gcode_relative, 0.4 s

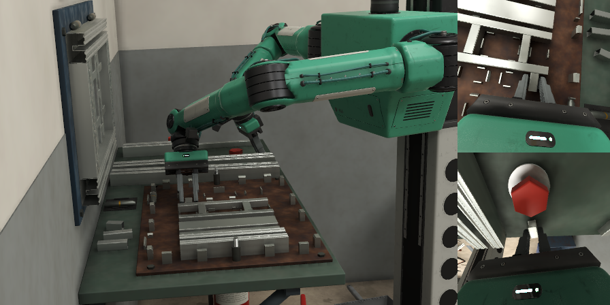R 210 -432 16, -41 4 -91, -10 -100 0, 18. L 583 -81 24, 18 56 -81, 95 -31 0, 25. Base. Camera 1105 1434 563, -37 -89 -26, -92 40 -4

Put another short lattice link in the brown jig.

T1 G91 G1 X7.1 Y0.0 Z15.4 A0.0 B0.0 C0.0 S9.2
T2 G91 G1 X-0.1 Y-1.3 Z1.8
